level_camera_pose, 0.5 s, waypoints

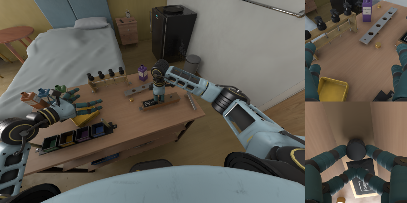R 34 512 379, 0 100 0, 12 0 -99, 21, tips 19 -18 131, 19 19 131, -19 5 126, -19 -6 126. L -298 377 277, 36 44 82, 89 9 -44, 112, tips 19 66 131, 19 -66 131, -19 -66 131, -19 66 131. Base. Camera 568, 0 82 57, 100 0 0
R509628345500600500512500401021t500500500i500500500m500500500r500500500 L426594319536544582589509456112t500500500i500500500m500500500r500500500 B500500500

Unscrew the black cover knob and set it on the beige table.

R513628341500600500600500492006t500520492i500471485m500486493r500513493
